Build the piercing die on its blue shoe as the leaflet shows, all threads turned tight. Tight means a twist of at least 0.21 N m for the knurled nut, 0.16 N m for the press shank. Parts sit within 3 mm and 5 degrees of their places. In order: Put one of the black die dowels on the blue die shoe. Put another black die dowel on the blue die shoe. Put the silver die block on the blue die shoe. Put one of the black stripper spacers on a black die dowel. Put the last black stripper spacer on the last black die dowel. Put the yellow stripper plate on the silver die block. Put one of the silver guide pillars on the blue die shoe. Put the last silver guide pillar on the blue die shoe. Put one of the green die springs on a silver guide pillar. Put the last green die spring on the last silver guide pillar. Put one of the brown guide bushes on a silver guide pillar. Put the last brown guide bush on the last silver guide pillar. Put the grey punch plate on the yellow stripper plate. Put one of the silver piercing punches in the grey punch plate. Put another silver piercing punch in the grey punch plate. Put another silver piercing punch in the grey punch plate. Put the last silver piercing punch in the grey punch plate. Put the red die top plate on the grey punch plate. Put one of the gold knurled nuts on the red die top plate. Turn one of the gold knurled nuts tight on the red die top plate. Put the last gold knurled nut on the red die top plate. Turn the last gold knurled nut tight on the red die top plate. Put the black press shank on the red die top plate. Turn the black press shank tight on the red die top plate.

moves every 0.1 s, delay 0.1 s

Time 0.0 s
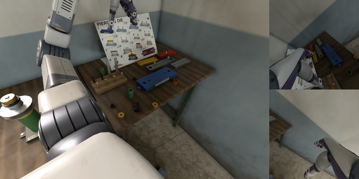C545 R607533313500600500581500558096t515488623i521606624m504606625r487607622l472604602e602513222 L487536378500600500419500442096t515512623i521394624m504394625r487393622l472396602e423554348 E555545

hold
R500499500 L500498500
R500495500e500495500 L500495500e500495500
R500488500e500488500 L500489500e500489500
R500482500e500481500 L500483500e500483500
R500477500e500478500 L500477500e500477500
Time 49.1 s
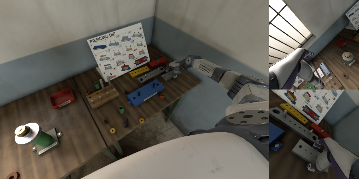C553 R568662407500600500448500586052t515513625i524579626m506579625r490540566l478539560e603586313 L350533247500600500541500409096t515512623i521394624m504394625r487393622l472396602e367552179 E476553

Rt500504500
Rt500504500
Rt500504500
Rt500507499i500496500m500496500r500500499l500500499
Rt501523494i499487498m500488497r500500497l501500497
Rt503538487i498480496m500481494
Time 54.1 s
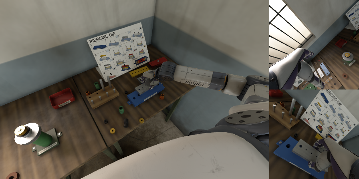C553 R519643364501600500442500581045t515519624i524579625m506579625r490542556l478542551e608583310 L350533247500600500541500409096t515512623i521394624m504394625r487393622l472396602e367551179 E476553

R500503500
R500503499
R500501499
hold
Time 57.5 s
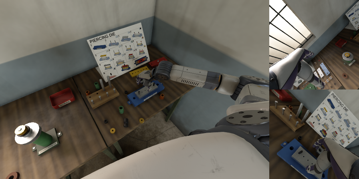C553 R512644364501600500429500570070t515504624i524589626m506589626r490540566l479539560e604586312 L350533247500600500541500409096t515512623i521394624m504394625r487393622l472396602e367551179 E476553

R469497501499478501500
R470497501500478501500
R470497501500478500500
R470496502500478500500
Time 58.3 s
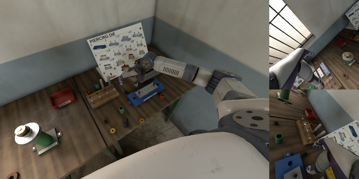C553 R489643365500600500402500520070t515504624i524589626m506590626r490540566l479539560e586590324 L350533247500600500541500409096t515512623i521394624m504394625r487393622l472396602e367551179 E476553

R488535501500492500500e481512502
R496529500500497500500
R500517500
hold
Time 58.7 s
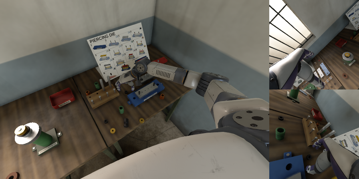C553 R484655365500600499400500509070t515504624i524589626m506590626r490540566l479539560e578594325 L350533247500600500541500409096t515512623i521394624m504394625r487393622l472396602e368551179 E476553

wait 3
R500500500
hold
R500501501
hold
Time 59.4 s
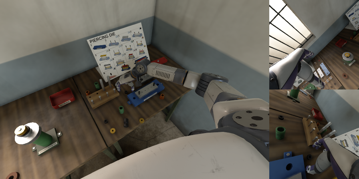C553 R484655365500600500400500509070t515504624i524589626m506590626r490540566l479539560e578595325 L350533247500600500541500409096t515512623i521394624m504394625r487393622l472396602e367551179 E476553

hold
hold
R500506500t500506500i500495500m500494500
R500513500t500512500i500489500m500488500
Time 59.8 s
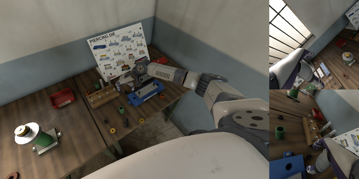C553 R484656366500600500400500509070t515504624i524589626m506589626r490540566l479539560e577595325 L350533247500600500541500409096t515512623i521394624m504394625r487393622l472396602e367551179 E476553

R500518499t500512500i500489500m500488500
R500516500t500511500i500489500m500489500
R500510500t500503500i500495500m500494500
Rt500502500i500496500m500496500
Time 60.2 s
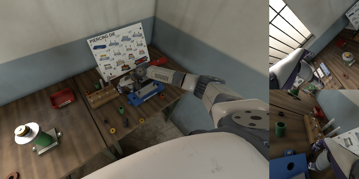C553 R484661365500600499400500509042t515518624i524575626m506575626r490540566l479539560e576597324 L350533247500600500541500409096t515512623i521394624m504394625r487393622l472396602e367551179 E476553

Rt500503500
Ri500497499m500497499
Rt501511498i499494499m500494498r500501498l500501498
Rt500507499i500495499m500495499r500500497l501500497
Rt500506499i500495500m500496500r500500497l501501497
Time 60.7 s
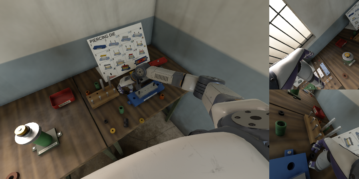C553 R484662366500600500400500509032t515523624i523570625m506570625r490540565l479539559e576598324 L350533247500600500541500409096t515512623i521394624m504394625r487393622l472396602e367551179 E476553

Rt500503500i500496500m500497500r500500497l501501497
Rt500500501i500498501m500497501r500500503l500500503
Rt499501501i500497501m500497501
Rt499502501i500496501m500496501
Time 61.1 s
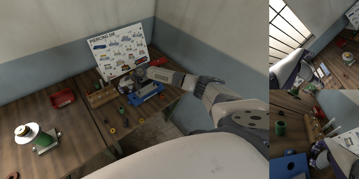C553 R484662365500600500400500509021t516529624i523565625m506565625r490540562l479540556e576598324 L350533247500600500541500409096t515512623i521394624m504394625r487393622l472396602e367551179 E476553

Rt500504500i500494500m500495500
Rt500505500i500493499m500495500
Rt501500500m500499500
Rt500505499i500497499m500498499l500500499
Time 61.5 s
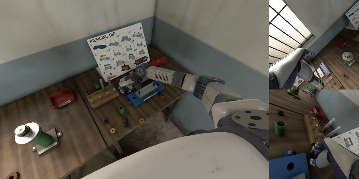C553 R484662366500600500400500509016t515530625i524560626m506561626r490540566l479539560e576598324 L350533247500600500541500409096t515512623i521394624m504394625r487393622l472396602e367551179 E476553

Rt501510497i499497499m500496498r500500497l500500497
Rt501509497m500497498
R501493500t501507498i499498499r500500497l501500497
R504479501r500500497l501501498
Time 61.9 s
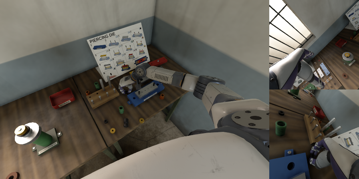C553 R484662365500600500400500509014t515531624i524559626m506560625r490540563l479539557e576598324 L350533247500600500541500409096t515512623i521394624m504394625r487393622l472396602e367551179 E476553

R515469503t500506499i499496499l500501498
R533469506r500501497l500500498
R549474508l500500498
R556478509t500508498r500501498l500501498
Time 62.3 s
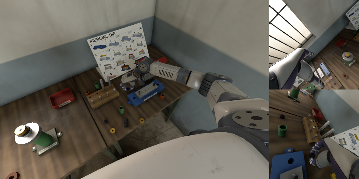C553 R490653366500600500400500509014t515531624i523560626m506561625r490540560l479540555e583593324 L350533247500600500541500409096t515512623i521394624m504394625r487393622l472396602e368551179 E476553

R557480509m500496499r500501498
R557481509t501509498l500501498e537475486
R556481509r499501498
R556481509
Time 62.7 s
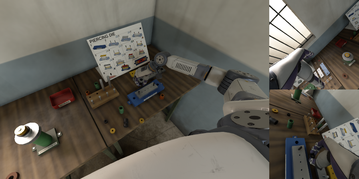C553 R511645370500600500400500509014t515531624i523560626m506561625r490542558l478541552e597585319 L350533247500600500541500409096t515512623i521394624m504394625r487393622l472396602e367551179 E476553

R547489507i499495498r500501499
R534503505500500500500
R518510503
R507508502
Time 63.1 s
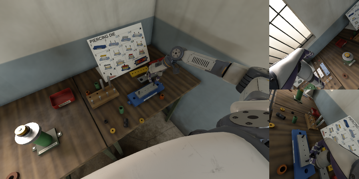C553 R529640373500600500400500509014t515531624i523559626m506561625r490543556l478541551e606578314 L350533247500600500541500409096t515512623i521394624m504394625r487393622l472396602e367552179 E476553

R501502501
hold
hold
R500500500
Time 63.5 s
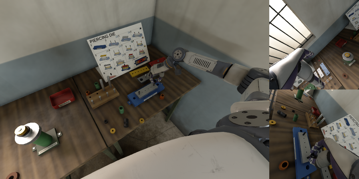C553 R531642373500600500400500509014t515531624i523559625m506561625r490543556l478541551e607578313 L350533247500600500541500409096t515512623i521394624m504394625r487393622l472396602e367551179 E476553

R499501500500500499500
R498502501499500498500
R498503500
R499504500
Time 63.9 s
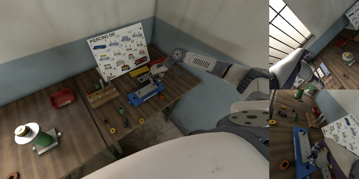C553 R531643373501600500400501509014t515531624i523559625m506561625r490543556l478541551e607579314 L350533247500600500541500409096t515512623i521394624m504394625r487393622l472396602e367551179 E476553

R500506500
R500507500
R500507500
R500507500
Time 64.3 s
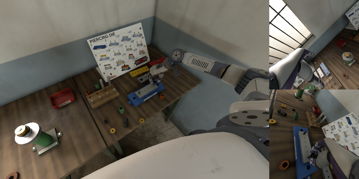C553 R531645373502600499400502509014t515531624i523559625m506561625r490543556l478541551e606580314 L350533247500600500541500409096t515512623i521394624m504394625r487393622l472396602e367551179 E476553

R500506500
R500506499
R500506499
R500507499t500508497i500496499
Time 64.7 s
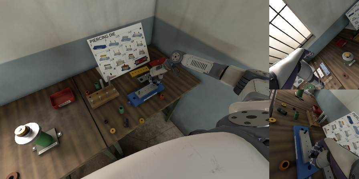C553 R531647373502600499400502509014t515531624i523559625m506561625r490543556l478541551e605581314 L350533247500600500541500409096t515512623i521394624m504394625r487393622l472396602e367551179 E476553

R500507500
R500506500
R500506500
R500505500
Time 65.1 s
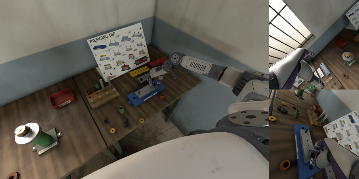C553 R531650373502600499400502509014t515531624i524559626m506561626r490543556l478541551e605582314 L350533247500600500541500409096t515512623i521394624m504394625r487393622l472396602e367551179 E476553

R500504500
hold
hold
hold
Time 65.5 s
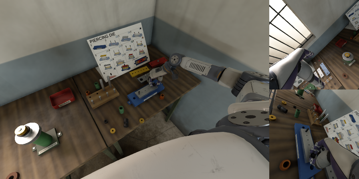C553 R531651373502600499400502509014t515531624i524559626m506561626r490543556l478541551e604582314 L350533247500600500541500409096t515512623i521394624m504394625r487393622l472396602e367551179 E476553

Rt501506499i499497499
Rt500502500i500499500m500499500
Rt500499500i500501500m500501500
Rt500497500i500503500m500503500
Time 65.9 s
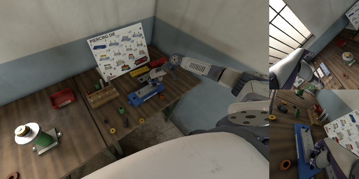C553 R531651373502600499400502509015t515530624i524560626m506561626r490543556l478541551e605582314 L350533247500600500541500409096t515512623i521394624m504394625r487393622l472396602e367551179 E476553

Rt500495500i500505500m500505500
Rt500490500i500513500m500512500r500499502l500499501
Rt500494500i500510500m500509500r500498506l500498505
Rr500500505l500499504
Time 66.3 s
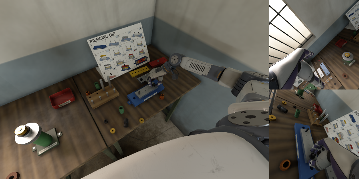C553 R531651373502600499400502509032t515523624i524569626m506570626r490542558l478541552e604582314 L350533247500600500541500409096t515512623i521394624m504394625r487393622l472396602e367551179 E476553

Ri499501500r500499503
Rr500500502l500500502
hold
Rr500500502
R500499500r500500502l501500502
hold
R500497500r500500502
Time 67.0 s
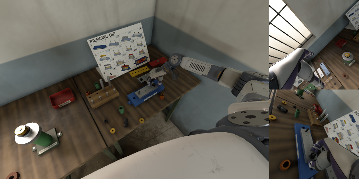C553 R531651373502600499400502509036t515522624i523572626m506573626r490541564l478540558e605582314 L350533247500600500541500409096t515512623i521394624m504394625r487393622l472396602e367551179 E476553

R500485500r500499501l500499501
R498471499500499500500
R488467491500493500500
R477473481500487500500e497492507
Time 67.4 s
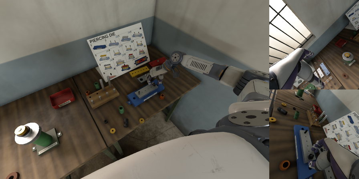C553 R531646373502600499400502508036t515522624i523572626m506573626r490540566l479539559e606580314 L350533247500600500541500409096t515512623i521394624m504394625r487393622l472396602e367551179 E476553

R466486473500482500500
R462496470500480500500
R460504468499479500500
R461504469499479500500
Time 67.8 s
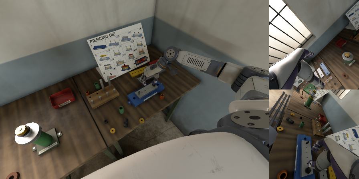C553 R520639364502600500401502488036t515522624i523572626m506573626r490540566l478539559e603580317 L350533247500600500541500409096t515512623i521394624m504394625r487393622l472396602e367552179 E476553

R461505469500479501500
R460504468500478501500
R460504467500478501500
R460504468499479500500
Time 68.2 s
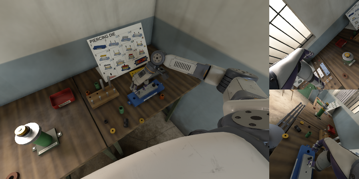C553 R505641352501600500408501460036t515522624i523572626m506573626r490540566l478539559e593586321 L350533247500600500541500409096t515512623i521394624m504394625r487393622l472396602e367551179 E476553

R461504468499479500500
R461504469500479500500e463511513
R461504469500479501500e461509512
R461504469500479501500
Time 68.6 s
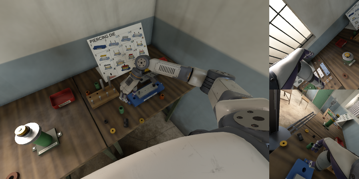C553 R490642339501600500423501436036t515522624i523572626m506573626r490540566l478539559e580592326 L350533247500600500541500409096t515512623i521394624m504394625r487393622l472396602e367551179 E476553

R461504468499479501500
R461504468500479500500
R461504468500479500500
R461505468500479500500
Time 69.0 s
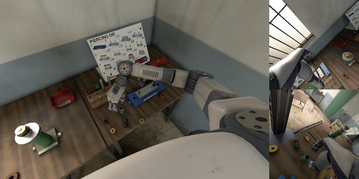C553 R475644327500600500444500417036t515522624i523572626m506573626r490540566l478539559e563595329 L350533247500600500541500409096t515512623i521394624m504394625r487393622l472396602e367552179 E476553

R462511470500480500500
R465517472500481501500
R476524481500487501500
R488527490500493500500
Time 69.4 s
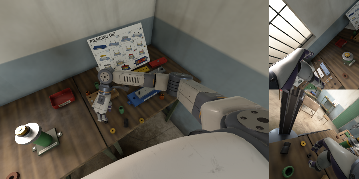C553 R460648316500600500468500405036t515522624i523572626m506573626r490540566l478539559e544598329 L350533247500600500541500409096t515512623i521394624m504394625r487393622l472396602e367551179 E476553

R497520497
R500509499
hold
hold
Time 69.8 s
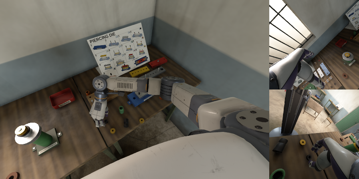C553 R457656313500600500475500403036t515522624i523572626m506573626r490540566l478539559e539601326 L350533247500600500541500409096t515512623i521394624m504394625r487393622l472396602e367552179 E476553

hold
R500507501
R500514501
R500518500
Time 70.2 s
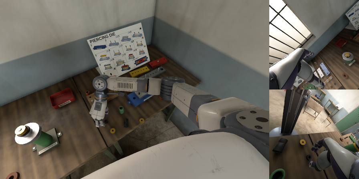C553 R457656313500600500474500403036t515522624i523572626m506573626r490540566l478539559e539601326 L350533247500600500541500409096t515512623i521394624m504394625r487393622l472396602e367552179 E476553

R500515500e499503498
R500510500e500501499
Re501499500
hold
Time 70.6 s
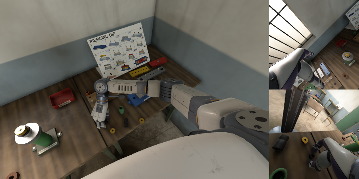C553 R457662313500600500474500403036t515522624i523572626m506573626r490540566l478539559e538602325 L350533247500600500541500409096t515512623i521394624m504394625r487393622l472396602e367551179 E476553

hold
hold
Rt500504501i500494500m500494500
hold
Rt500505500i500494500m500494500
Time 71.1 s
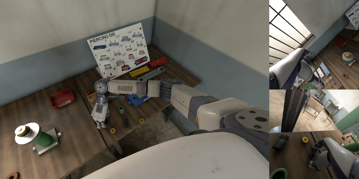C553 R457662313500600500474500403034t515522624i523571626m506571626r490540566l478539559e538603325 L350533247500600500541500409096t515512623i521394624m504394625r487393622l472396602e367552179 E476553

Rt500507500i500494500m500494500
Rt500507500i500494500m500494500
Rt500506500i500493500m500494500
Rt500507499i500493499m500494499
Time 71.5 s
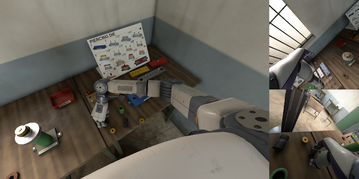C553 R457662313500600500474500403019t515529625i523562626m506563626r490540566l478539559e538603325 L350533247500600500541500409096t515512623i521394624m504394625r487393622l472396602e367552179 E476553

Rt500503499i500498499m500497499
Rt501508498i500497499
Rt501513496i499496498m500497498r500500497l501501498
R501492501i499495498m500496498
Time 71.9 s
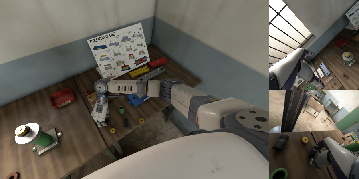C553 R457662313500600500474500403015t515529625i524560626m506560626r490540566l478539559e538603325 L350533247500600500541500409096t515512623i521394624m504394625r487393622l472396602e367552179 E476553

R502477502499501500500t501511497r500500497l501501497
R509465508500505501500t501509498i499494499m500495498r500500497
R520462517500511500500l500500498
R532468528500516500500r500500497l500500498
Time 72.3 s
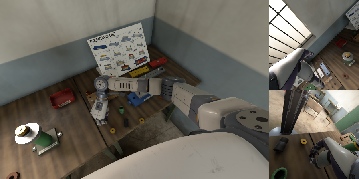C553 R458655314500600500472500404014t515532624i524560626m506561625r491540562l479540556e541601327 L350533247500600500541500409096t515512623i521394624m504394625r487393622l472396602e368552179 E476553

R539479534499519500500
R542488535499520500500t501510497r500500497l500501498
R542492535500521500500e550489499
R541491536500522500500r499501498l500501498e549486497
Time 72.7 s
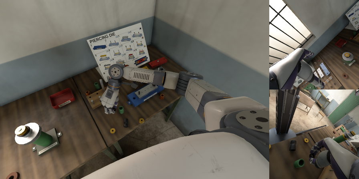C553 R472646326500600500451499413014t515531625i524559626m507560625r491540559l479540554e559597329 L350533247500600500541500409096t515512623i521394624m504394625r487393622l472396602e367552179 E476553

R541491535500521500500
R542491536500521500500
R542491535500521499500r500501499l500501499
R541491536500521500500
